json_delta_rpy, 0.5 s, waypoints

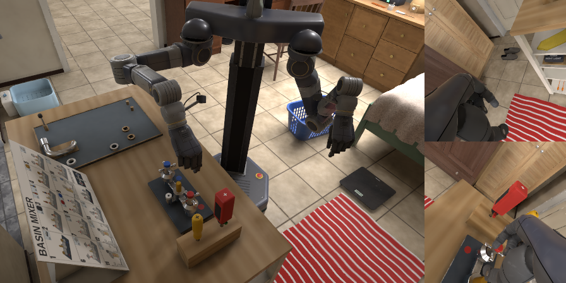R 570 -128 1019, 3 0 -100, 74 67 3, 17, tips 15 25 124, 15 70 125, 6 44 74, -10 40 66, -21 39 59. L 346 350 956, 0 0 -100, -100 0 0, 18, tips 15 -24 125, 15 -69 125, 6 -44 74, -10 -40 66, -22 -39 59. Base. Camera 1145 0 1693, -71 -8 -70, -16 99 4

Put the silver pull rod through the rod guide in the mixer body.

{"right": {"position": {"x": -58.5, "y": -173.3, "z": 12.3}, "rotation": {"roll": 0.3, "pitch": 0.4, "yaw": -23.0}, "grip": 0.17, "thumb": {"thumb_x": 0.0, "thumb_y": 0.0, "thumb_z": 1.0}, "index": {"index_x": 0.0, "index_y": -0.9, "index_z": 0.0}, "middle": {"middle_x": 0.0, "middle_y": -0.2, "middle_z": -0.5}, "little": {"little_x": 0.2, "little_y": 0.0, "little_z": 0.0}}, "left": {"position": {"x": -0.4, "y": -0.6, "z": 0.3}, "thumb": {"thumb_x": -0.2, "thumb_y": -0.1, "thumb_z": 0.1}, "index": {"index_x": -0.1, "index_y": 0.7, "index_z": -0.4}, "middle": {"middle_x": -0.1, "middle_y": 0.6, "middle_z": -0.4}, "ring": {"ring_x": 0.0, "ring_y": 0.0, "ring_z": -0.1}, "little": {"little_x": 0.2, "little_y": 0.0, "little_z": 0.0}}, "base": {"forward": 0.1, "left": 0.2, "turn_left": 0.0}}
